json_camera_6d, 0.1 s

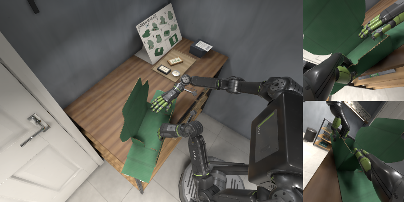R 83 57 1058, -31 79 52, -69 19 -70, 30, tips 57 104 74, 27 143 97, 4 153 102, -20 143 98, -40 124 84. L 78 184 929, -8 56 82, 92 36 -15, 0, tips 15 -44 122, 20 -55 124, 4 -55 124, -13 -54 122, -28 -54 109. Base. Camera 1770, 0 -58 -82
{"right": {"position": [0.083, 0.057, 1.058], "rotation": [0.651, 0.578, -0.492, -0.693, 0.188, -0.696], "gripper": 0.030, "thumb": [0.057, 0.104, 0.074], "index": [0.027, 0.143, 0.097], "middle": [0.004, 0.153, 0.102], "ring": [-0.020, 0.143, 0.098], "little": [-0.040, 0.124, 0.084]}, "left": {"position": [0.078, 0.184, 0.929], "rotation": [0.384, -0.742, 0.550, 0.919, 0.362, -0.155], "gripper": 0.000, "thumb": [0.015, -0.044, 0.122], "index": [0.020, -0.055, 0.124], "middle": [0.004, -0.055, 0.124], "ring": [-0.013, -0.054, 0.122], "little": [-0.028, -0.054, 0.109]}, "base": [0.000, 0.000, 0.000]}

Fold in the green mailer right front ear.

{"right": {"position": [0.085, 0.062, 1.075], "rotation": [0.655, 0.552, -0.516, -0.713, 0.226, -0.663], "gripper": 0.032, "thumb": [0.058, 0.103, 0.077], "index": [0.027, 0.144, 0.096], "middle": [0.004, 0.153, 0.102], "ring": [-0.024, 0.143, 0.096], "little": [-0.040, 0.114, 0.093]}, "left": {"position": [0.081, 0.189, 0.945], "rotation": [0.363, -0.746, 0.558, 0.930, 0.328, -0.167], "gripper": 0.000, "thumb": [0.021, -0.079, 0.101], "index": [0.020, -0.035, 0.115], "middle": [0.004, -0.046, 0.120], "ring": [-0.012, -0.047, 0.119], "little": [-0.027, -0.052, 0.108]}, "base": [-0.001, 0.012, -0.011]}
